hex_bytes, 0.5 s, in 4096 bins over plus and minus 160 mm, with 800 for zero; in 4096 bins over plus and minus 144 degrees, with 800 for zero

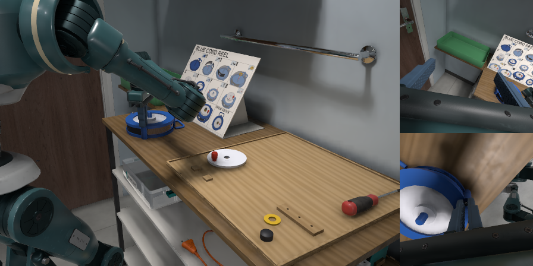R -194 400 1081, 0 100 2, -20 2 -98, 8. L -593 41 1247, 58 38 72, 78 1 -63, 110. Base. Camera 459, 0 38 93, 100 0 0

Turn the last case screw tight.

8008008008007FF7E6CAE800800800800800800000800800800
